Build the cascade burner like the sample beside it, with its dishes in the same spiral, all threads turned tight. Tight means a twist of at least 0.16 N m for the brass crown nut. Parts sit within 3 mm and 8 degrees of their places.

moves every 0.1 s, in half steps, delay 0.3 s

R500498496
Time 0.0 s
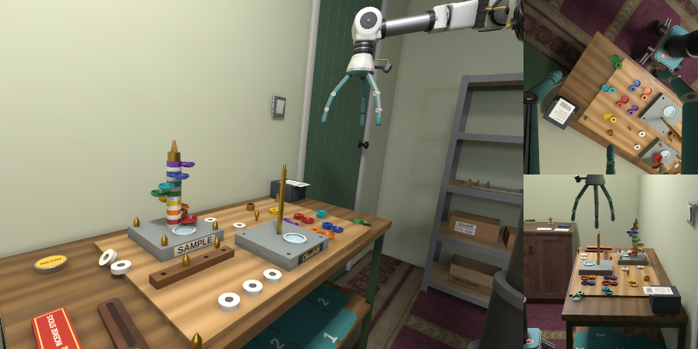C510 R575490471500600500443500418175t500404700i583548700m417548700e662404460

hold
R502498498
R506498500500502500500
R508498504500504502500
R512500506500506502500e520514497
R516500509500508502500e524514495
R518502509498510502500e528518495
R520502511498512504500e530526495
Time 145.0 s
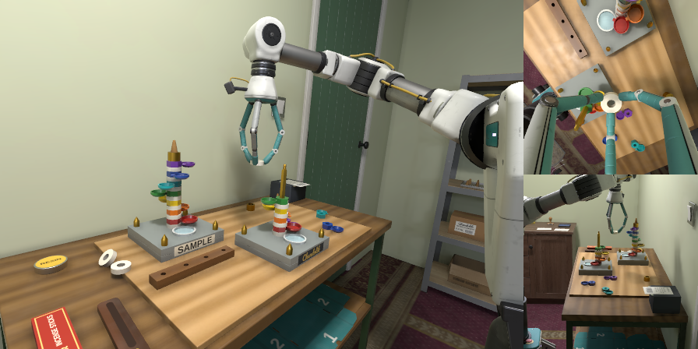C510 R503516419499600501521499598029t500480698i519510699m481511699e580454462

R531504477500504498500
R512504488
hold
hold
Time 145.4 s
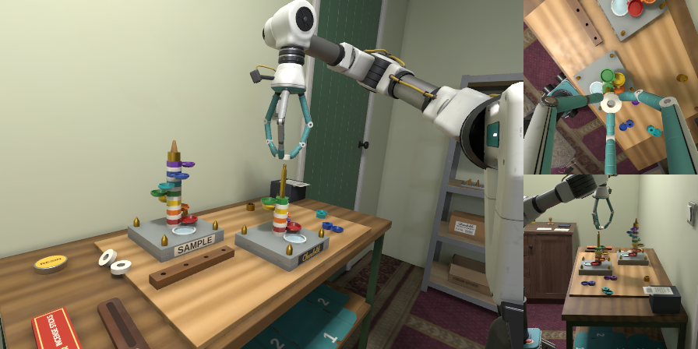C510 R515514412499600501525500597029t500480698i518511699m481510698e586451464

hold
R498504496
R498510494
R498520494
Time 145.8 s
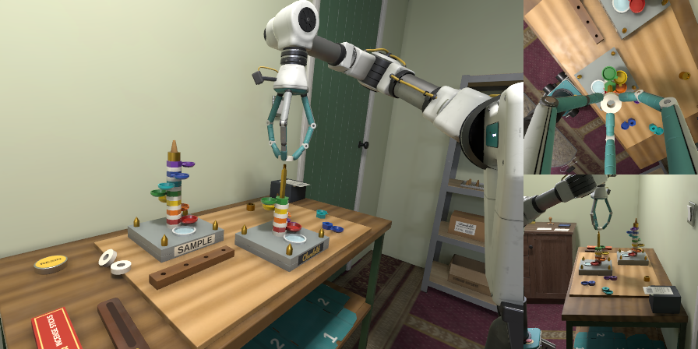C510 R516514411500600501526499597029t500480698i518511699m481510698e586451463

R500526494t500507498i488493496m514493496
R500532496
R500536496
R500542498
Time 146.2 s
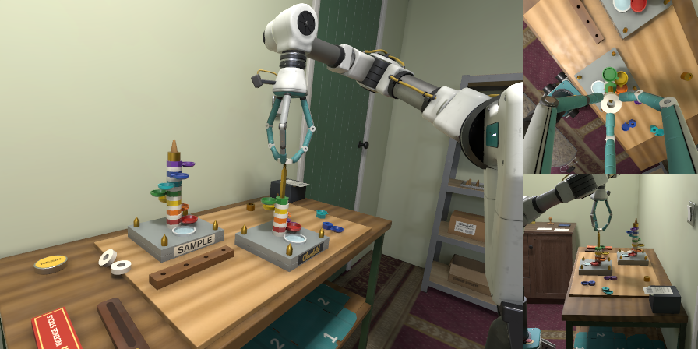C510 R515517411500600501526499597029t500480698i518511699m481510698e586453464

R500550498
R500564498e500530514
R500574496e500530514
R500564496
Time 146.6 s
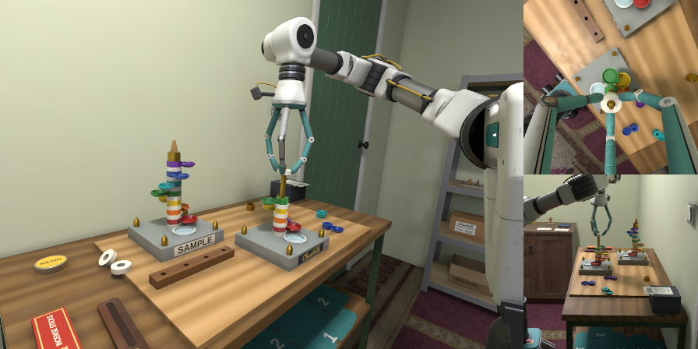C510 R515526411500600501526499597029t500480698i518510699m481510699e585456465

R500544496
R500522498
hold
hold
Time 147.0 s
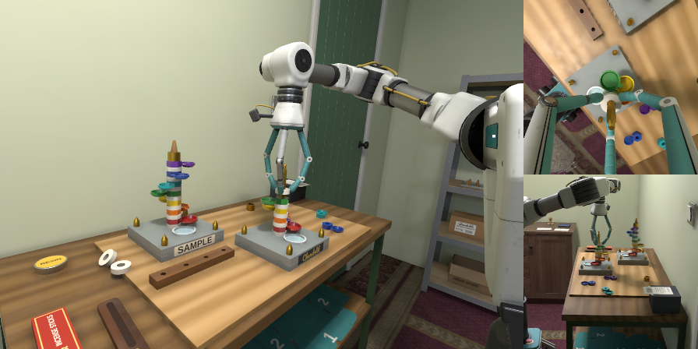C510 R515536411500600501526499597029t500480698i518510699m481510699e584460467

hold
Rt500505499i491496497m510495497
R500496496t500502500i497499499m503498499
Rt500499500i501500500m499500500
R500492496t500499500i501501500m499501500
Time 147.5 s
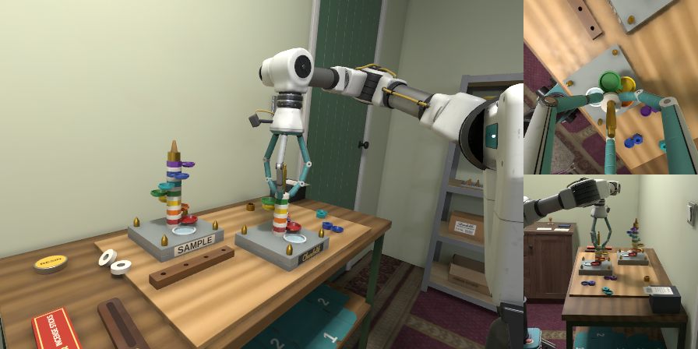C510 R515537411500600501526499597029t500480698i518510699m481510699e584461467

R500478498t500498500i502501500m499501500
R500458498t500498500i502501500m498501500
R502424496t500496500i503502500m497502500
R502396496t500496500i504502500m497502500e514460488
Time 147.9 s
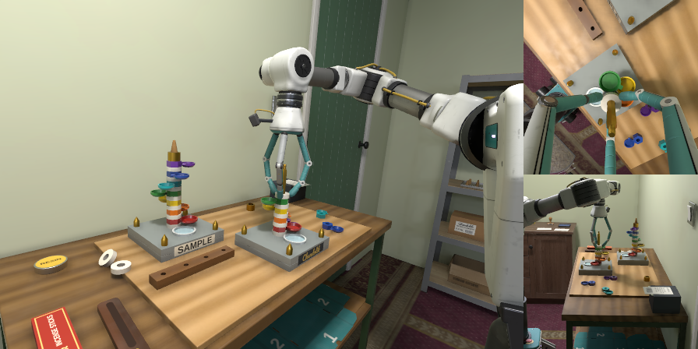C510 R515536411500600501526499597033t500478699i520512699m479512699e584460467

R502392498500502500500t500496500m497502500e516456487
R506404506t500497501
R525424531500504500500i501501501m499501501
R544442562500504500500
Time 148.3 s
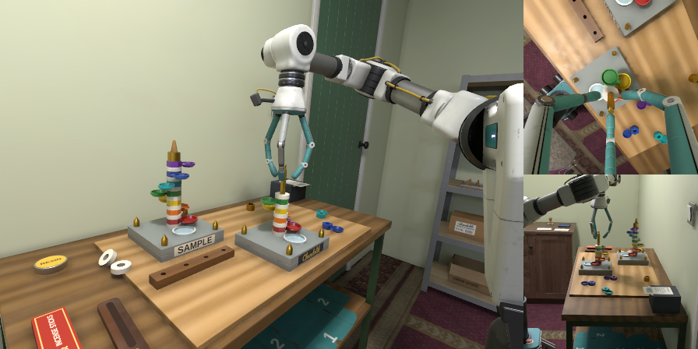C510 R515520411500600500526500596042t500473699i524514699m476514699e586454465

R565476588500506500500
R575516603500506498500e605538542
R576552605500506498500
R573574601500506498500
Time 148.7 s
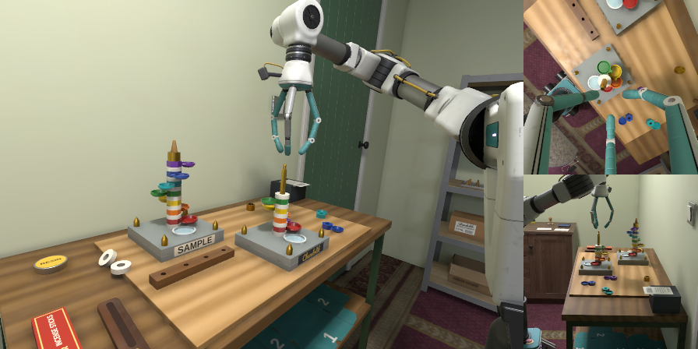C510 R522510420499600500529500596045t500471700i525515700m475515700e596453467

R569588592500508500500
R563598588502508500500
R561604584502508500500e594568515
R559606580502506498500e588562509
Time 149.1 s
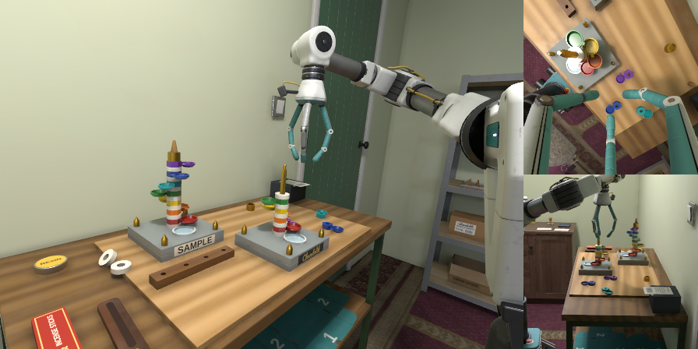C510 R535521439500600499533501594045t500471700i525515700m475515700e615464475

R557608578500506500500e588562503
R555610576500506500500
R556608574500506500500
R554600570
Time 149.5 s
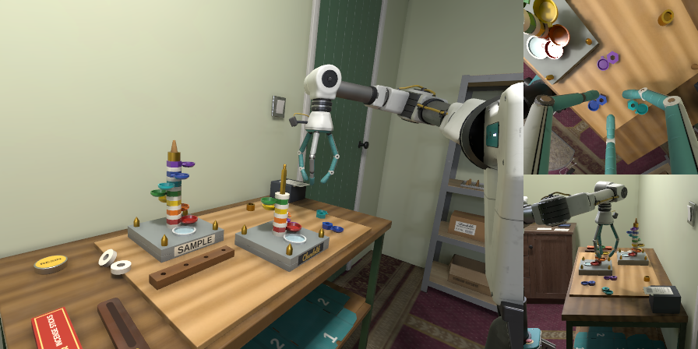C510 R546543456500600500537501593045t500471700i525515700m475515700e631475477

R544576556
R531552539502502500500
R515526519
hold
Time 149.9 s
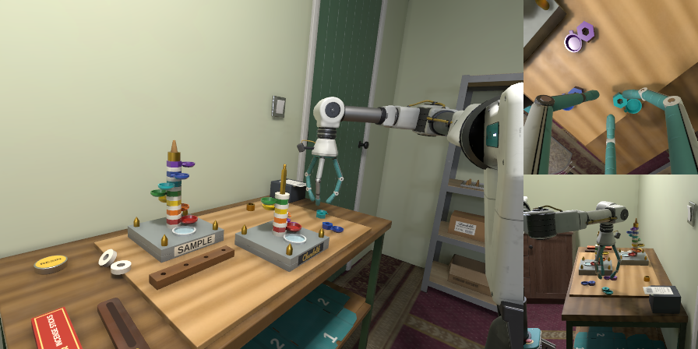C510 R554559467500600499539501592045t500471700i525515700m475515700e643485476

hold
hold
R500504498
R500512498
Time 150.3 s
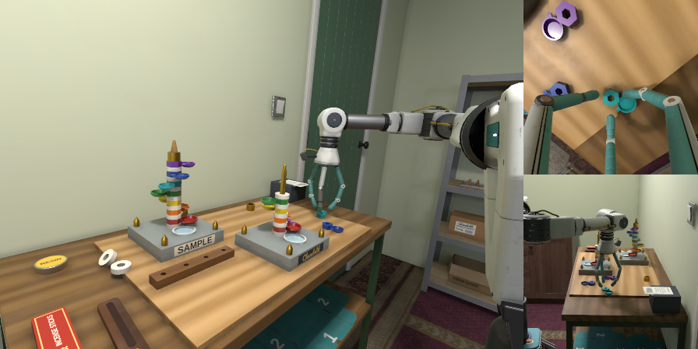C510 R556562470500600500540500592045t500471700i525515700m475515700e645486476

R500520498
R500522498
R500522498
R500518498
R500512498
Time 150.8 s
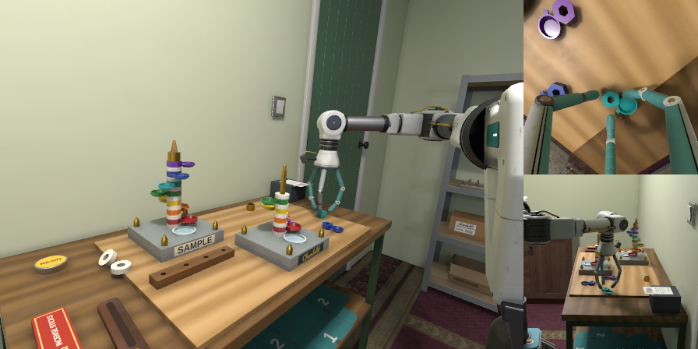C510 R556565470500600500540500592045t500471700i525515700m475515700e645487476

hold
hold
hold
Rt500503500i497498500m503498500
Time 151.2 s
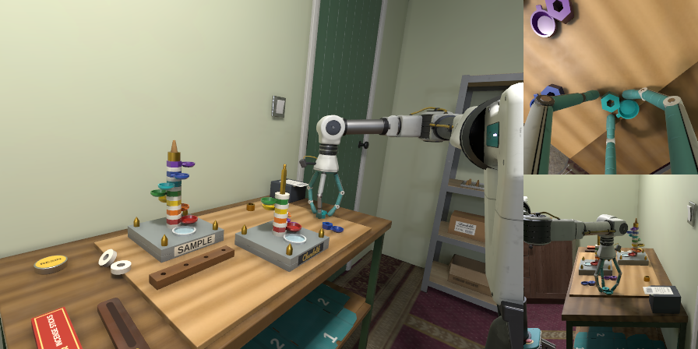C510 R556568471500600500540500592045t500471700i525515700m475515700e645488476

Rt500509500i492495500m508496500
Rt500504500i498499500m502499500
Rt500505499i493496498m507496498
Rt500509497i488493496m512493496
Rt500512496i484491495m516491495
R500494496t500511497m513492496
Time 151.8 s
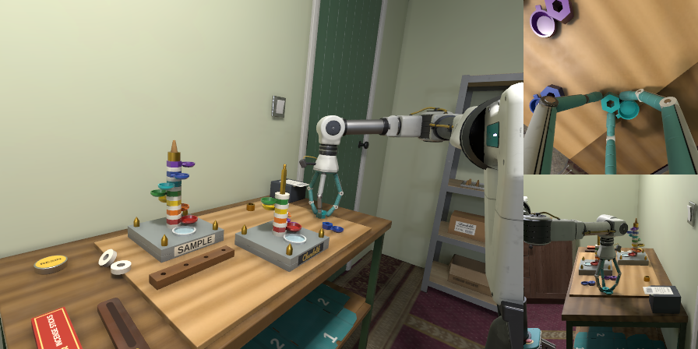C510 R556568471500600500540500592034t500477700i520512700m479512700e645488476

R500480496500504500500i487493496
R496460492500514500500
R487434480502536500500e490478502
R477414463502560500500m512491496e478468503
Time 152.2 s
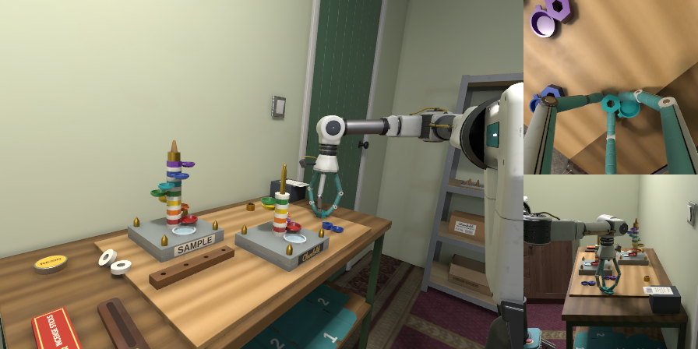C510 R556568470500600500540500592028t500480698i518510699m483511699e645487476

R468408451500578500500e466460507
R464414445500588500500
R464426445500590498500
R466432447500592500500
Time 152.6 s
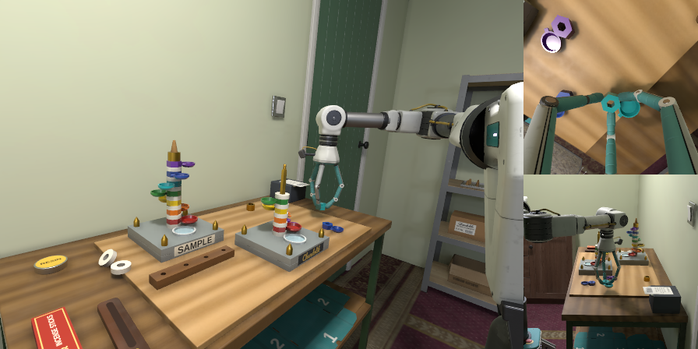C510 R553556467500600501561500579028t500480698i518510699m483511699e641482476

R466438447500592500500
R468442449500592500500e458462499
R466448449500592500500
R468448451500592500500
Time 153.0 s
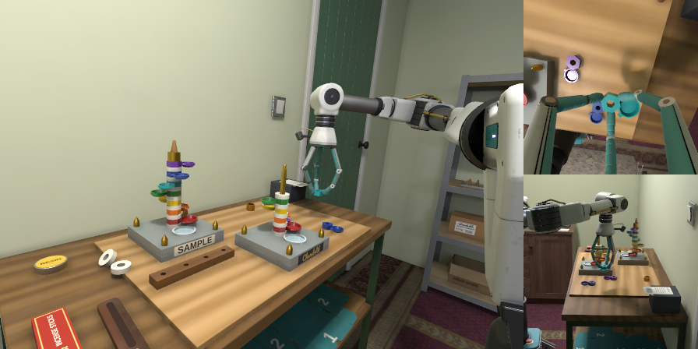C510 R547543458500600501594500535028t500480698i518510699m483510699e632476477

R468450449498592500500
R468450451498592500500e462464493
R466452449500592500500e456458488
R466452447500592500500e458456487
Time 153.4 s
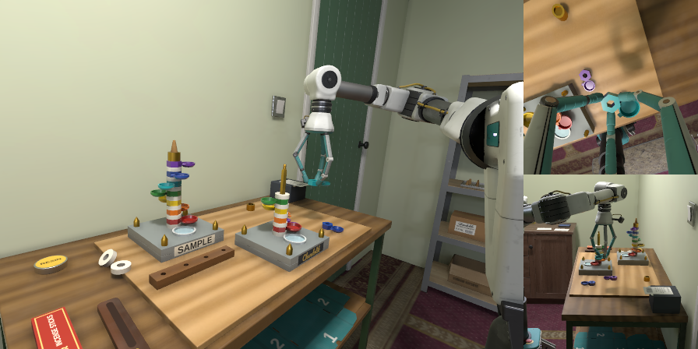C510 R541534449500600500598500480028t500480698i518510699m483510699e624469476

R466454447500590500500e457458485
R464454445500590500500e457456483
R464454443500592500500e455454478
R460454439500592500500e453450474
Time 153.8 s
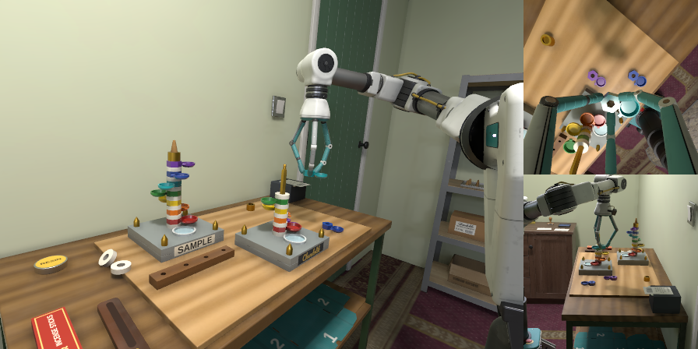C510 R534525439500600500567500426028t500480698i518510699m483510699e615460473

R456456434500592500500e449450470
R452458428500590500500e445446464
R447468420500590500500
R445478416500584500500
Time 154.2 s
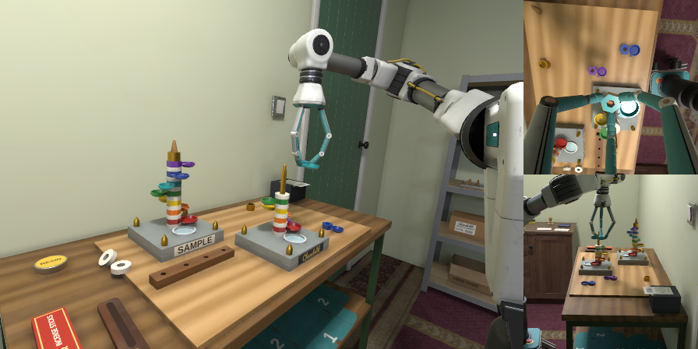C510 R529518430501600500524500403028t500480698i518510699m483510699e606451469

R452494426500566500500
R464502445500546502500
R479504467498524502500
hold
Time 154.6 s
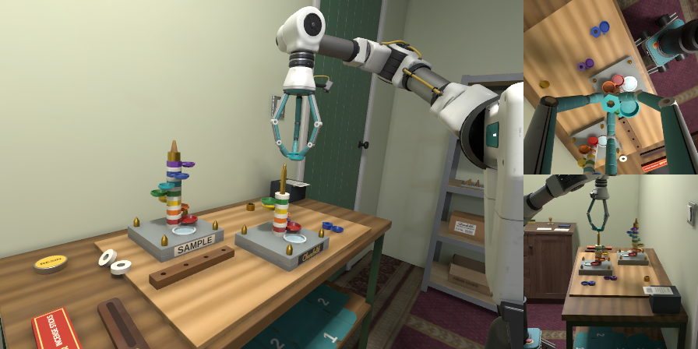C510 R519513417501600500471500404028t500480698i518510699m483510699e594442460

hold
hold
hold
R502504496502502500500
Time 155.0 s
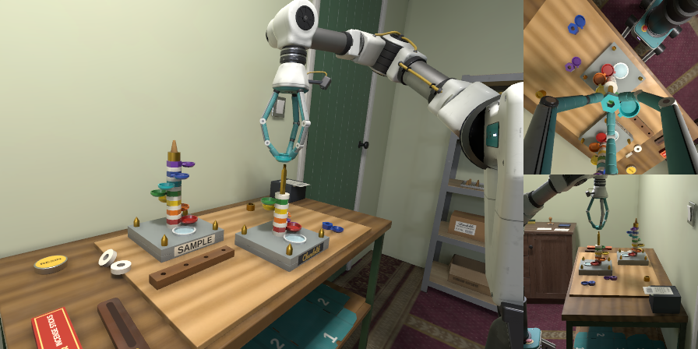C510 R515513411500600499457499410028t500480698i518510699m483510699e591440459

R502512496502504500500
R502524496t500509498i486494496m512490496
R500534498500502500500
R500540498
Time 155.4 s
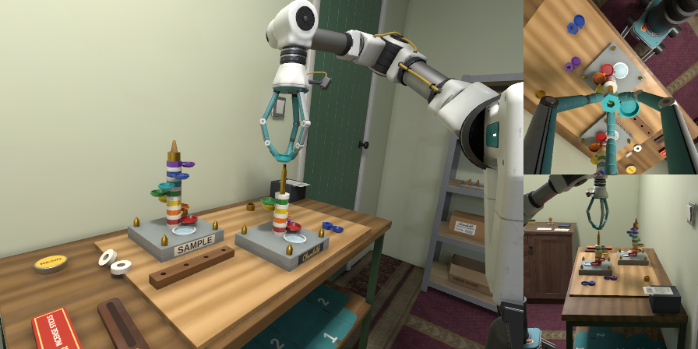C510 R516514411500600499456499410028t500480698i518510699m483510699e591441459

R500544498
R500558496
R500572498i488493496e490524512
R500570498
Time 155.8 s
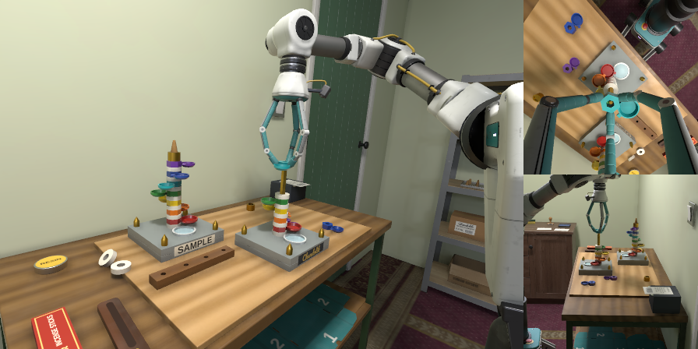C510 R516520411500600499455499411028t500479699i517510699m482510699e590443460

R500554498
R502530498
hold
hold
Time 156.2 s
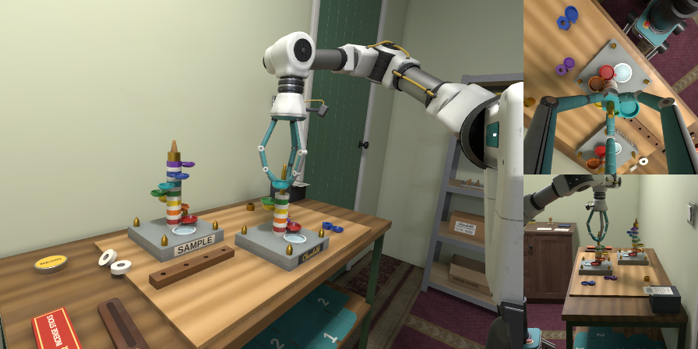C510 R516532411500600499455500411028t500479699i517510699m482510699e588447461

hold
R500498498t500505499i494496498m507496498
R500496498t500499500i500499500m501500500
Ri501500500m499500500
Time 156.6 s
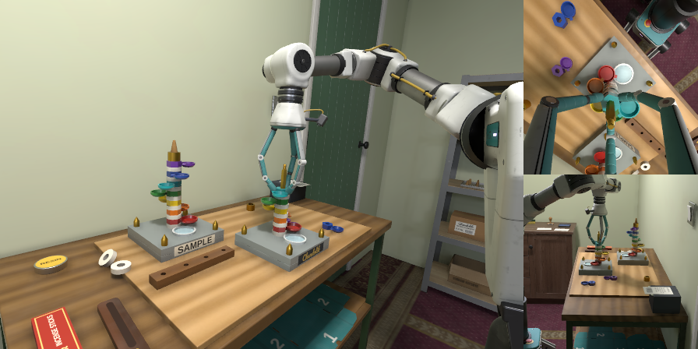C510 R516535411500600499455499411028t500480699i517510699m482510699e588447462

R500492496t500498500i501501500m498500500
R500482496t500498500i501501500m498500500
R500464496t500497500i502502500m498501500
R500434498t500495500i506503500m495503500
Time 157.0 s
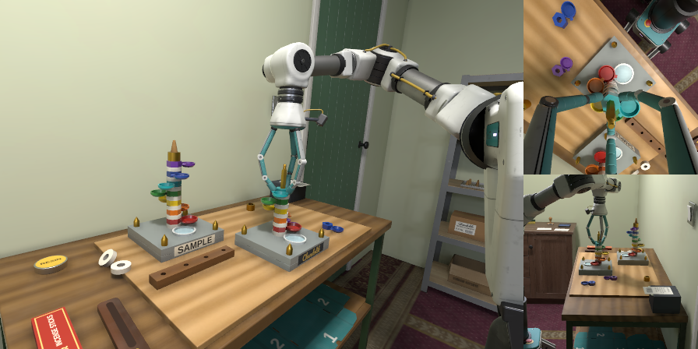C510 R516534411500600499455499411031t500478699i519511699m481511699e588447462

R500406496500496500500t500495500m495503500
R496398494500494500500i504502500m496503500
R486408492500490500500
R456436487502488500500
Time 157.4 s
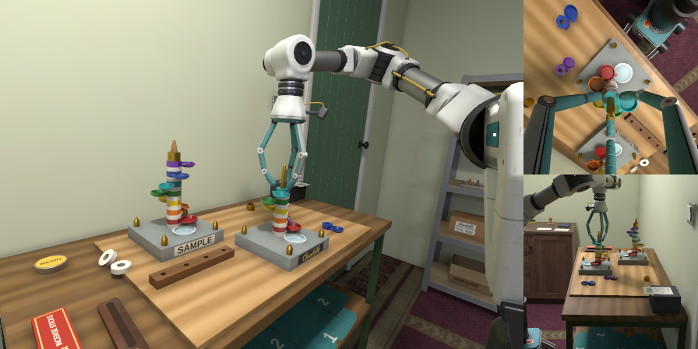C510 R515527411500600499455499411039t500474699i523513699m477513699e590444460

R423466477502486500500
R397508468502484500500e407502457
R387542466502482500500
R395566468502484500500
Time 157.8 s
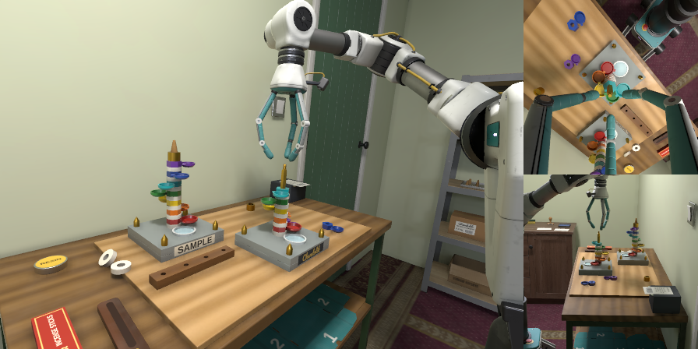C510 R511512410500600499461499408045t500471699i525514699m475515699e585440456

R409572473502486502500
R433562480
R456544487500494502500
R480522491
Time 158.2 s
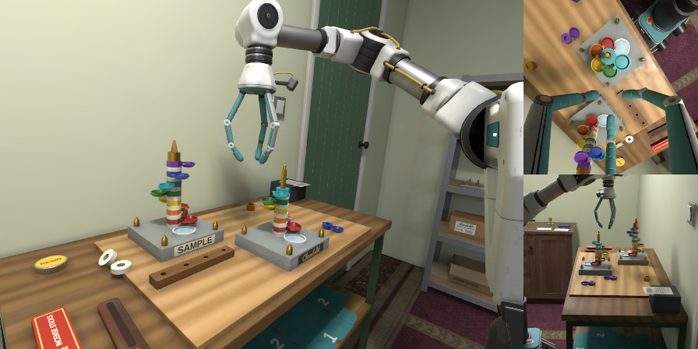C510 R492519405501600500470501404045t500471699i525514699m475515699e567444448

R494508496
hold
hold
B500501500
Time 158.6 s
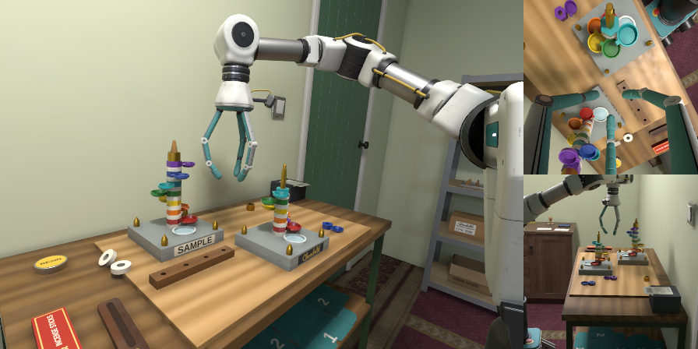C510 R484527403501600500474500403045t500471699i525514699m475515699e562447446

B500508500
B500520500
R496500492 B500535500
B500548499
